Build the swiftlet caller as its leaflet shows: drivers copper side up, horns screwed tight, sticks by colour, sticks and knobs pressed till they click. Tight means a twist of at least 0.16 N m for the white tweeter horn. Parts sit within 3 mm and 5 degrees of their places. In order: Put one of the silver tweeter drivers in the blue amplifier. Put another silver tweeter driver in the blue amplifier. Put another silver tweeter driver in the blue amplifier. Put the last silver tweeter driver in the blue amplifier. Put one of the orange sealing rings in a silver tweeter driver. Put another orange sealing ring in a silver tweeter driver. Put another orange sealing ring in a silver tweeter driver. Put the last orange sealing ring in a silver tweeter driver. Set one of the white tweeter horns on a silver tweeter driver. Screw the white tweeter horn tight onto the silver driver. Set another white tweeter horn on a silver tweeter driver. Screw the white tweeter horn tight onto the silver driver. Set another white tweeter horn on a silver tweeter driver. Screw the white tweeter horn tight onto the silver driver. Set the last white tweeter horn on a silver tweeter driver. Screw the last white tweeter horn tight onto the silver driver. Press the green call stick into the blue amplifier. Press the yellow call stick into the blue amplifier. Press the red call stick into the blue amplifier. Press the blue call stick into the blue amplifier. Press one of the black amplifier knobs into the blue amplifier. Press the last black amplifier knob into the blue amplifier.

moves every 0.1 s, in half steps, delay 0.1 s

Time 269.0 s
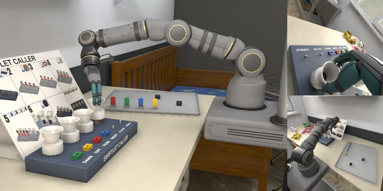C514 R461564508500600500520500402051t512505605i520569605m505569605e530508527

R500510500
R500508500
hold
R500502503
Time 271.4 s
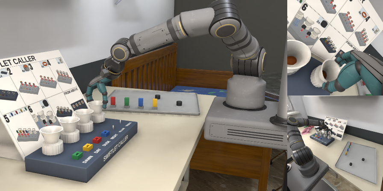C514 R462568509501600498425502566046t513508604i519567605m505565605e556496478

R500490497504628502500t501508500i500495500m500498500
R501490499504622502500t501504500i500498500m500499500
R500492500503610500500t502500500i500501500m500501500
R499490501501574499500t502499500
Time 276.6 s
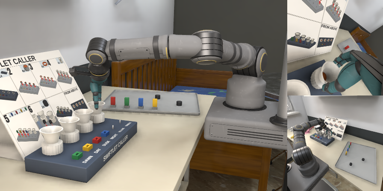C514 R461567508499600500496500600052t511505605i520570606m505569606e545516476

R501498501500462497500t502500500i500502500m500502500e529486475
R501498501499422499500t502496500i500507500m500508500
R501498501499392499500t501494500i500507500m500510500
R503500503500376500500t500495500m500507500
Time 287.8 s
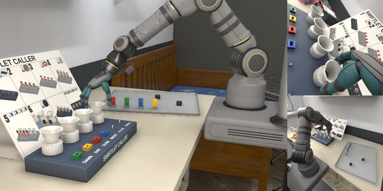C514 R462568508501600502411502455066t513500605i520579606m505578605e551479515

R497494503494370500500
R500496503496370498500
R501498504496372498500t500502500i500498500m500496500
R501498504497382500500t500504500i500496500m500495500
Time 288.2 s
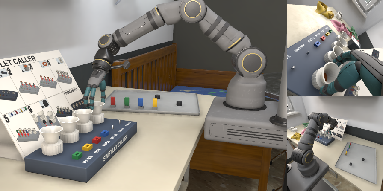C514 R461567508500600501466501406066t513500605i520579606m505578605e541488526

R501498507499400499500m500495500
R501500504499434499500t500504500i500496500m500495500
R503500503t500504500i500496500m500495500
Ri500496500m501500500
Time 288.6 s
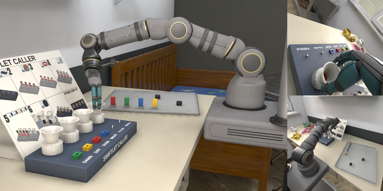C514 R461567508500600500518500402057t513504605i520574606m505573605e531506528

R503498503500498500500t499504500i500496500m500501500
Rt500499500i500496500
Rt500499500i499500500m500499500
R500498500500520500500t500504500i499499500m500497500
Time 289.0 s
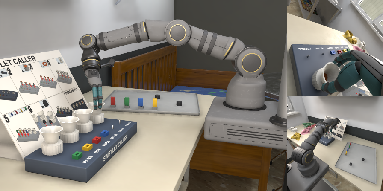C514 R461567508500600500521500402054t513506605i520571606m505573605e530508528

R499498501500550500500t500509500i499496500m500495500
R500498500500582500500t500511499m500494499e550402497
R501498501500606500500i500495499
R501498501500620500500t501510499i500493499m500494499
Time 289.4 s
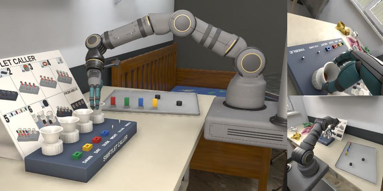C514 R461567508500600500491500400051t513508605i520571606m505571605e533500528

R501498501500628500500
R501498504500628500500i499495500
R501498504501628501500
R503498506501624501500
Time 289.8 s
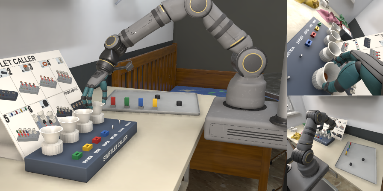C514 R461567508501600500427500431050t513508604i520570605m505571605e545484524

R503500506501620501500
R503502506500616500500
R503502506500612500500i499492500m500493499e532528335
R503500506503612500500
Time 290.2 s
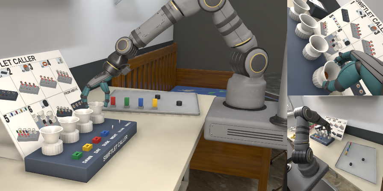C514 R461568508501600499400501494048t514511604i521572605m505572605e552479510

R501494504504616502500t499505500i499491500
R499486501506622503500t498504500
R499486501506626503500t497505500
R499488501507628502500
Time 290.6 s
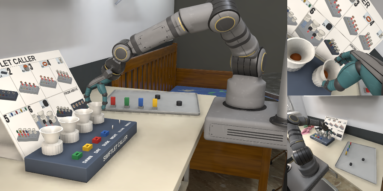C514 R461569508501600498418502558047t515510605i521570605m506569605e556492481

R501488501506630500500t497508499i498494499m500497499
R503490503506628500500t499507500i499496500m500498500
R503490503504620499500t501503500i500499500m500499500
R504490504504602499500t502500500i500501500m500501500
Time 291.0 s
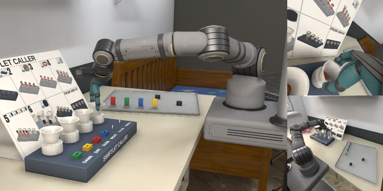C514 R461568508499600498478501598048t513508605i521569606m506569605e549513473

Rt501500500i500502500m500501500
R506494503501518499500t501500500i500502500m500502500
R504498502501468499500t501500500i500502500m500502500
R503498500501428499500t501497500i500506500m500506500e561470443
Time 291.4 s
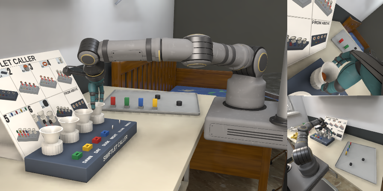C514 R461567508499600500511500599054t514504605i521572606m506571605e539519482

R501498501500394500500t499494500i499507500m500507500
R501500501500374500500t498494500m500506500
R504500502500362500500t498498500
R504504502501358499500
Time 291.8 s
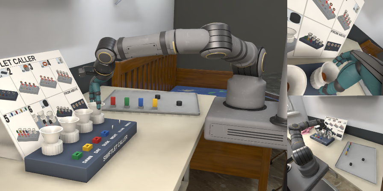C514 R461567508500600499455501589067t514498605i521578606m506578605e550511473

R504506502501360499500
R504506502501362501500
R501500499500370503500
R500490497500378506500t500501500e477422686
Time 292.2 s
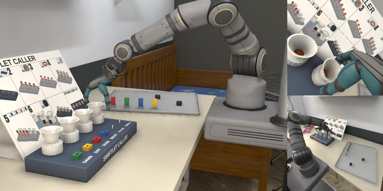C514 R462570509502600499405503530067t513499605i520579606m506578605e555488486

R494482497500382506500
R496484498498374504500
R494486500497366503500
R496490501494360503500
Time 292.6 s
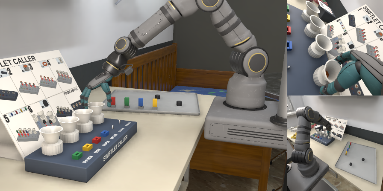C514 R462568508501600502408502462066t513500605i520579606m506578605e551479514

R497494500496358501500
R499496501496356501500
R500498503497360500500t500504500i500496500m500496500
R501498507497372500500m500495500
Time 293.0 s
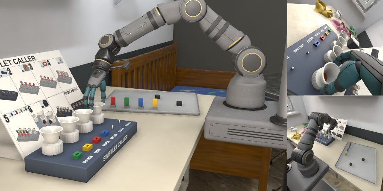C514 R461567507500600501464501407066t513500605i520579606m506578605e541488526

R503500506499396499500t500504500i500496500m500495500
R503500506499436499500t500504500i500496500m500495500
Rt500504500i500496500m500495500
Rt499504500i500496500m500500499
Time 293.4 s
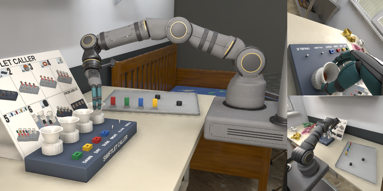C514 R461567508500600500519500402056t513505605i520573606m506573606e530506528

Rt499499500i500496500m500501500
Rt500501500i499500500m500499500
Rt500505500i499499500m500495500
R501498501500524500500t501511500i499497500m500494499
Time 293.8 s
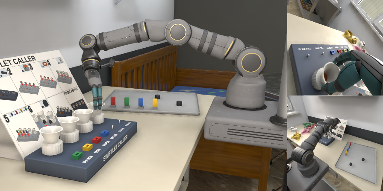C514 R461567508500600500520500402055t513505605i520572606m505573605e530508528

R501498501500556500500t501512500i500495500m500494499e533428500
R501498501500590500500i500494500m500494499
R501498501500612500500
R501498501500624500500
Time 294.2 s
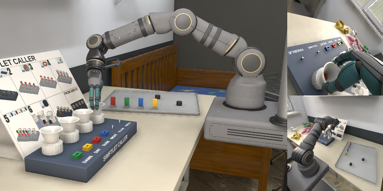C514 R461568508500600500487500401052t513507605i520571606m506572605e534499528

R503498503500630500500t500511499m499494499
R501498504500630500500
R501500504500630500500
R503500506501624501500
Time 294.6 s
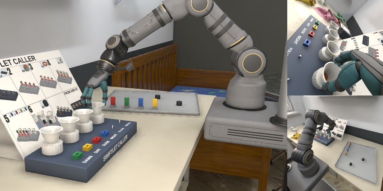C514 R461568508501600500424500435051t513508605i520571606m505573605e546483524

R503500506501618501500
R503502506501612501500t501508499i499493499m500492499e533506357
R501500504501610501500
R500496503503610500500t500505500i499491500
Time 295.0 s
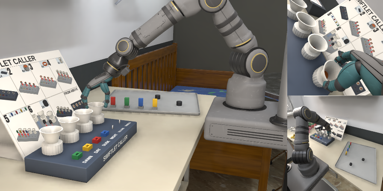C514 R461569508501600499400501498047t514512604i521572605m505571605e552479509

R499490501504616502500
R499486501506620503500m500496499
R499486499506618503500m500498500
R500486500506608503500t499507500i498495500
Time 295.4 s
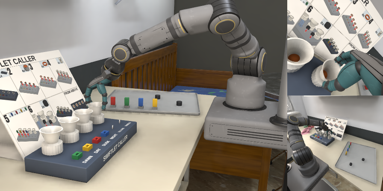C514 R461569508501600498420502561047t514510605i521570606m505568605e556493480

R500488500504602502500
R501490501504598502500t502509499
R501492501503598500500
R503492503501592501500
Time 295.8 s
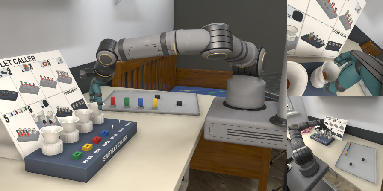C514 R461568508500600500468500595049t509508605i521570606m505569605e551511472

R503492503500568500500t507510499
Rt509510500
R500494503
Rt512510500
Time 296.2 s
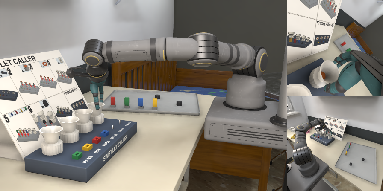C514 R462568508500600501503499600049t507508604i520570606m505569605e543518478

hold
hold
R496496504497506500500t506505500i499497500m500499500
R496496504497510500500t499500500i501500500m500501500
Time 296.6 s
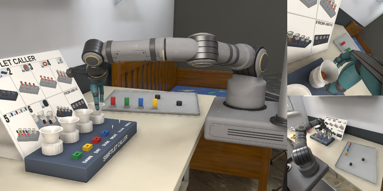C514 R462568508500600501503499600049t508508604i520570606m505568605e542518479

Rt500499500i500501500
R497496503t501499500i500502500m500502500
R499494501t502499500i500503500m500503500
R499490501t502499500i500503500m500503500
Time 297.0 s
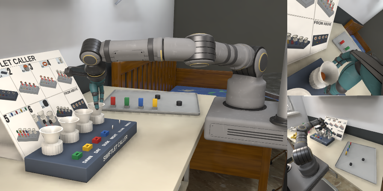C514 R461567508500600501508499600054t505505604i520572606m505570605e541518480

R501472510t504493501i500507500m500509500
R505454523t507500501i499498500m500497500
R516450561500502500500t506500501i499491500m500489500e511472498
R527458598500504500500t503498500m500488500e513470496
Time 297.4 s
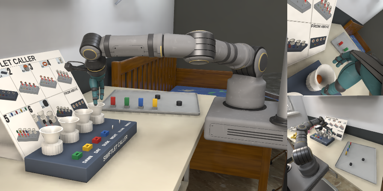C514 R462563510500600500508500600060t511501605i520574606m505573605e541516481

R537478630i500490500m500489500e513472496
R541494646500504500500i500493500m500495500e507472504
R543510651i500494500m500496500e497482511
R542516653500504500500t500502500i500498499
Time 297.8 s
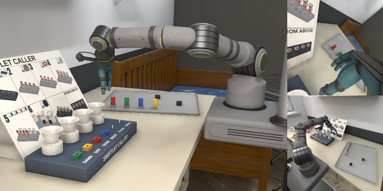C514 R467559531500600500510500600050t512499605i520562606m505561605e543511481

R542520650501504499500t500507501i500497499m500497499
R542522650501504501500t500503500i500498500m500499500
R542526650501504501500t500507499
R541530648501504501500t500508499
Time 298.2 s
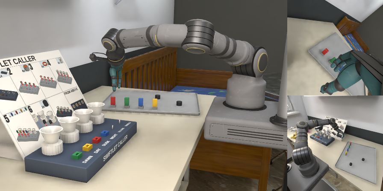C514 R475562556500600500512500599043t512503605i520559605m505558605e540509485

R538536640500504500500t500510500e464508558
R534546627500504500500t500512500
R527552596t500503500i500498500m500499500
R519554564t501506499i500496499m500497499
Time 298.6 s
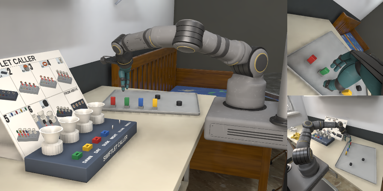C514 R481569578500600500514500599031t513515605i520559606m505559605e535509495

R509538533t500504500i501500500m500500499
R505520514t500504500i500500499m500499500
Rt500507499i500499499m500498499
Rt500501500i500501500m500501500
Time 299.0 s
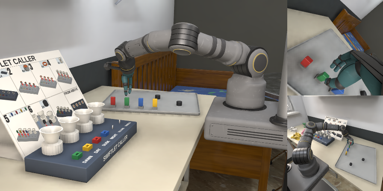C514 R483575584500600500514500599026t513519604i520557605m505557605e532511500

hold
Ri500502501
R499506501
R497516500500498500500m500501501
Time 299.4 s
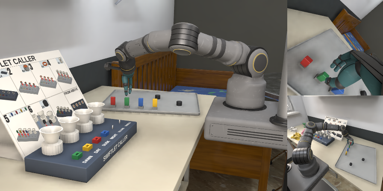C514 R483575584500600500514500599026t513520604i520558605m505558605e532511499

R497526500500496500500
R497532500
R500532500t500505500i500494500m500495500
R499526501
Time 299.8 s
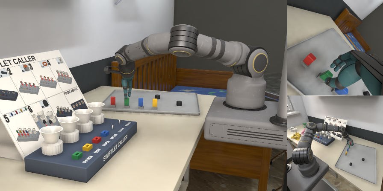C514 R483579584500600500513500599026t513520604i520558606m505559606e531513500

R500518500t500505500i500494500m500494500
Rt500504500i500494500m500494500
R501504501t500504500i500494500m500494500
Rt500504500i500494500m500494500
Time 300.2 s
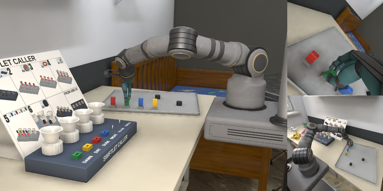C514 R483582584500600500513500599013t513526604i520550606m505551606e531514500

Rt500504500i500493500m500494500
Rt500503499i499497499m500498499
R500486500t501509497i499496497m500497497
R499460499t501514495i498494496m500495496
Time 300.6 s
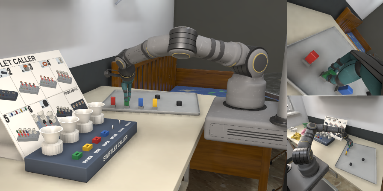C514 R483582584500600500513500599009t513526605i520547607m505548606e531514500

R498424486500496500500t501515495i499494496
R496394463500490500500i498492497m499493498
R491386432500480500500
R486398398500472500500m499493497e557446435
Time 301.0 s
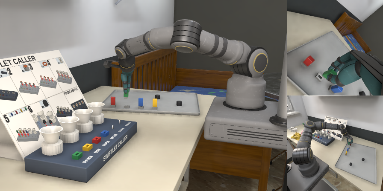C514 R482570580500600500509500600007t513528604i520547606m506548605e533509498

R481422372500466500500e565458426
R479448355500462497500e570470423
R477466346500458497500e572476430
R477480344499456499500e571482436
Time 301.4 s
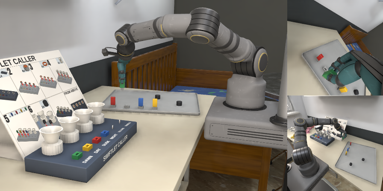C514 R478557559500600500490499599007t513528604i520547606m505548605e544501486

R477484344500456500500e568486444
R478488342500458500500
R478488342500458500500
R478488342499458499500
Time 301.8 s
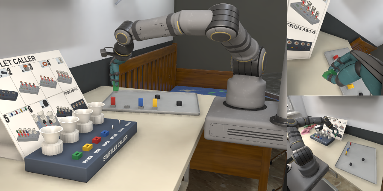C514 R474554533500600501465499594007t513528604i520547606m505548605e555499476

R475486342497456500500
R475486342497456500500
R475486342497456500500e529506481
R477486344500458500500
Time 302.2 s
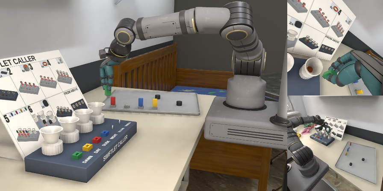C514 R470552506500600500443499582007t513528604i520547606m505548605e563497471

R478488342500458500500
R477486344500456500500
R477488344497456500500
R475488342497456500500
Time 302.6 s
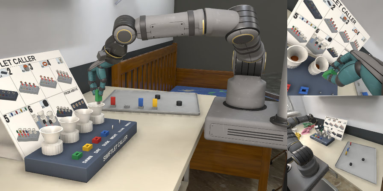C514 R466550479500600501424499565007t513528604i520547606m505548605e566499468

R477498344497458500500
R477512344499458501500
R478538359499460501500
R480570379499466501500
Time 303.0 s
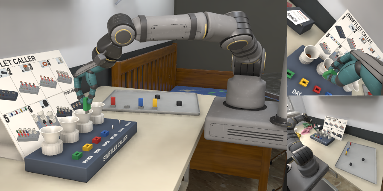C514 R461550453500600501411499545007t513528604i520547606m505548605e561504468

R486588415497476500500
R490590449497486500500
R495568477
R497540494
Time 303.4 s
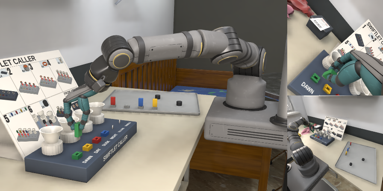C514 R459564438500600501405500532007t513528604i520547606m505548605e555514468

hold
hold
hold
R500498503500498500500
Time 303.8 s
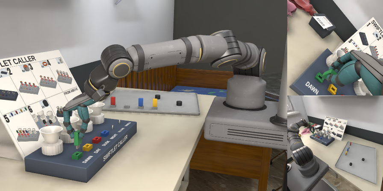C514 R459568438500600500405500532007t513528604i520547606m505548605e554516468

hold
hold
hold
R496498498500502497500
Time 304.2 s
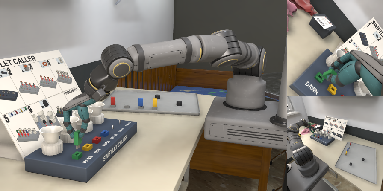C514 R459567438500600500405500531007t513528604i520547606m505548605e555516468

R494500497502504496500
R493504498
R497510500
R500514503
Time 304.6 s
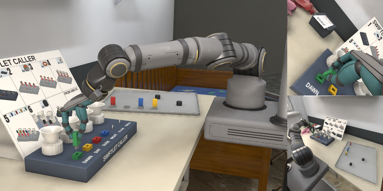C514 R458568437501600501406501533007t513528604i520547606m505548605e552518470

R501516501
R500516503
R500514503
R500514503
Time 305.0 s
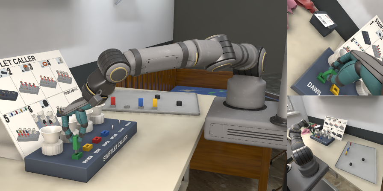C514 R458571437502600501406501533007t513528604i520547606m505548605e551519470

R501514501
R501516501
R500518503
R500520503501500499500t502514496m500495498
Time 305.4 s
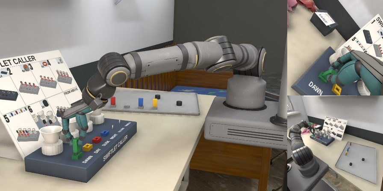C514 R458573437501600501406501533007t513528604i520547606m505547605e551520469

R500522503
hold
hold
R500502503
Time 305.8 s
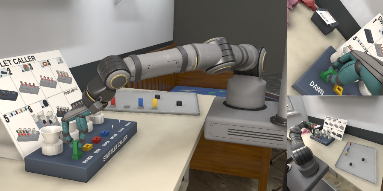C514 R458574437502600501406501533007t513528604i520547606m506548605e551521469

R500494503
R500492503
hold
hold
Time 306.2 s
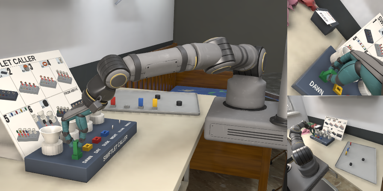C514 R458574437502600502406501533007t513528605i520547606m506548605e551521470

hold
R500498503t501507498i499496499m500497499
R500500503t499500500i500499500m500499500
Rt500499500i500501500m500501500
Rt500499500i500502500m500502500
Rt500498500i500502500m500503500
R501494501t500498500i500503500m500503500
R501470504t500492499i500510499m500509499e507490499
